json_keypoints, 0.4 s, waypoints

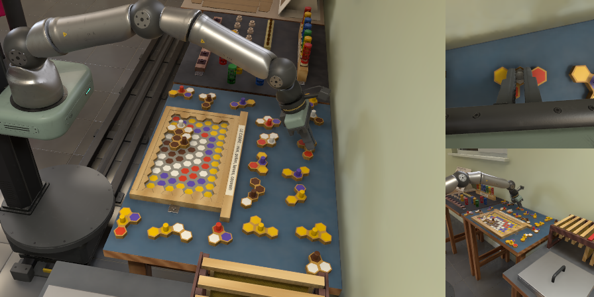R 857 -86 29, 49 -6 -87, -12 -99 0, 11. Base. Camera 700 -995 779, -7 74 -67, 99 14 6
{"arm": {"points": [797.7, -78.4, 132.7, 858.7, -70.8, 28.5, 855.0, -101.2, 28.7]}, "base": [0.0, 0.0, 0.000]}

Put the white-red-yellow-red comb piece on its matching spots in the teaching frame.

{"arm": {"points": [776.0, -86.9, 173.9, 836.6, -89.1, 69.9, 832.8, -108.7, 70.0]}, "base": [0.1, 0.1, 0.000]}
